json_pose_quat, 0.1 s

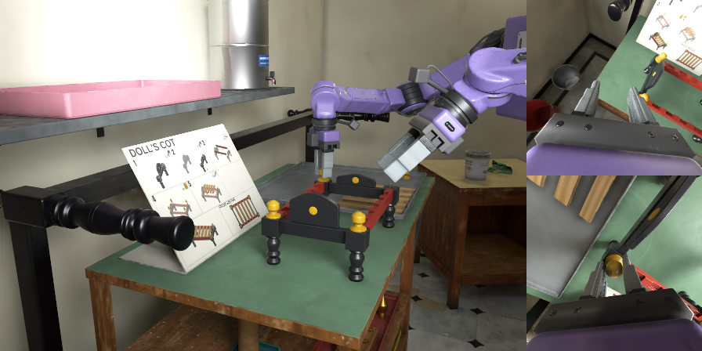R 561 -251 895, 0 0 -100, -31 95 0, 30. L 542 259 1027, 70 -10 -71, -14 -99 0, 50. Base. Camera 793 993 1204, -5 -97 -25, -100 5 -1
{"right": {"position": [0.561, -0.251, 0.895], "rotation": [0.001, 0.155, -0.988, 0.000], "gripper": 0.030}, "left": {"position": [0.542, 0.259, 1.027], "rotation": [0.027, 0.922, -0.064, 0.380], "gripper": 0.050}, "base": [0.000, 0.000, 0.000]}

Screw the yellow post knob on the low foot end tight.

{"right": {"position": [0.562, -0.251, 0.895], "rotation": [0.000, 0.155, -0.988, 0.000], "gripper": 0.044}}
